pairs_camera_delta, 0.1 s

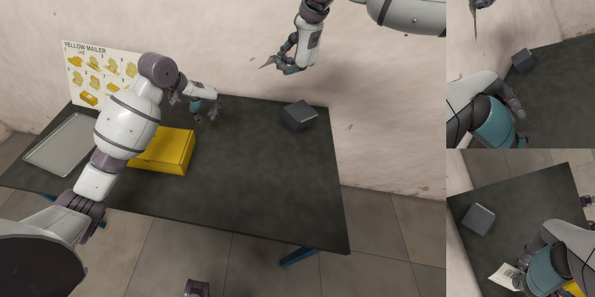R 187 -286 637, -35 -19 92, 29 91 30, 0, tips 22 48 152, 30 64 154, 6 64 154. L -62 -114 748, 1 58 82, -87 41 -28, 24, tips 21 -36 154, 29 -80 154, 6 -80 155. Base. Head 11 54. Camera 1517, 0 -58 -81

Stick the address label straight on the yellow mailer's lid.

R: position x=+0 y=+0 z=+0 thumb thumb_x=+1 thumb_y=+8 thumb_z=-2 index index_x=+0 index_y=-5 index_z=-2 middle middle_x=+0 middle_y=-3 middle_z=-1 | L: position x=+0 y=+0 z=+0 thumb thumb_x=+0 thumb_y=+0 thumb_z=+0 index index_x=+0 index_y=+0 index_z=+0 middle middle_x=+0 middle_y=+0 middle_z=+0 | base forward=-10 left=+35 turn_left=+0.0
